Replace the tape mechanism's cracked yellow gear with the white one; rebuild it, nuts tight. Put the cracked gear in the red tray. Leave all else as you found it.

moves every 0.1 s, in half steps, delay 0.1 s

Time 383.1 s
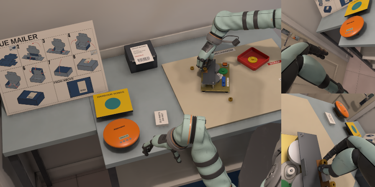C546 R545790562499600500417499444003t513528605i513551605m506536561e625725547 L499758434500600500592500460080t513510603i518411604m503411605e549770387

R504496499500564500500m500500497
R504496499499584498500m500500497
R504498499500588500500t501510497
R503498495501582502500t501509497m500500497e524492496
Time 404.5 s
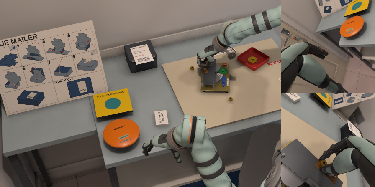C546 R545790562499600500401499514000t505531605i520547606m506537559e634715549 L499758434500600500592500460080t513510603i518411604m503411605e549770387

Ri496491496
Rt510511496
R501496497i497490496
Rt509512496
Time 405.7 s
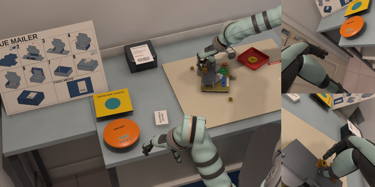C546 R545790562499600500401499514010t508524605i517554606m506537560e634715548 L499758434500600500592500460080t513510603i518411604m503411605e549770387

Rt500508500i501492499
Rt507511498i496489497
Rt510512498i494488496
Rt510507499i495492498
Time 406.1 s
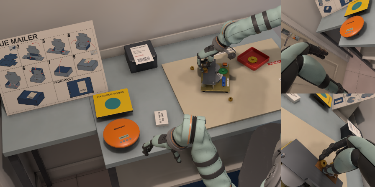C546 R545790562499600500401499514000t503531605i522546605m506537560e634715548 L499758434500600500592500460080t513510603i518411604m503411605e549770387

Rt510506499i496493497
Rt510507498
Rt510508497i497492496
Rt511510497
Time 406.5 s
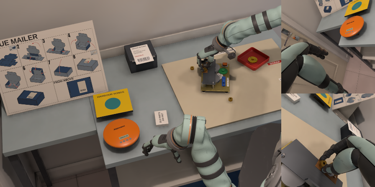C546 R545790562499600500401499514000t505530605i519547606m506537560e634715549 L499758434500600500592500460080t513510603i518411604m503411605e549770387

Rt511510496i497491496
Rt510511496i497490496
hold
Rt509512496
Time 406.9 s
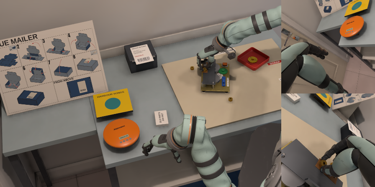C546 R545790562499600500401499514002t508529604i516549606m506537560e634715548 L499758434500600500592500460080t513510603i518411604m503411605e549770387

Rt505510497i500491497
Rt505502499i499499499
Rt505496500i499505500
Rt505495500i499505500
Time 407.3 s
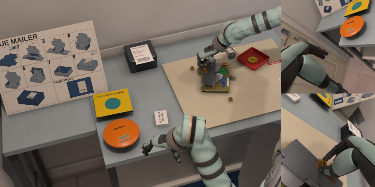C546 R545790562499600500401499514003t509527604i514550606m506537560e634715548 L499758434500600500592500460080t513510603i518411604m503411605e549770387

hold
hold
Rt499499500i500501500
Rt500501500
Rt500501500m500500501
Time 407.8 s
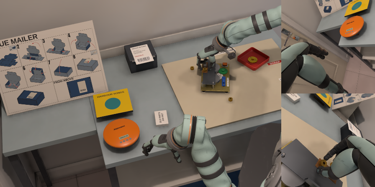C546 R545790562499600500401499514010t513523604i513555606m506537560e634715548 L499758434500600500592500460080t513510603i518411604m503411605e549770387

Rm500499502
Rm500500502
Rt500498500i500502499
hold
R501494497i500501500
R501488497
R501482497500502500500
